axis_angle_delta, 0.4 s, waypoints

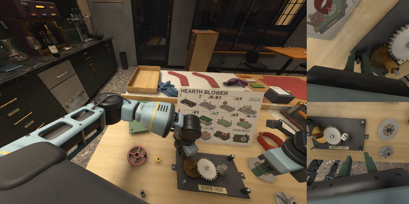R 408 -260 180, 1 0 -100, 51 -86 0, 36. L 444 -17 38, 0 0 -100, -71 -70 0, 17. Base. Camera 184 30 560, 71 27 -65, 36 -93 0

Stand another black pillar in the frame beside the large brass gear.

right position: 0.0 -0.1 0.0
left position: 0.0 0.0 0.0; rotation: 0.92 0.40 0.02 0.5; gripper: 2.9
base: 0.0 0.0 0.0
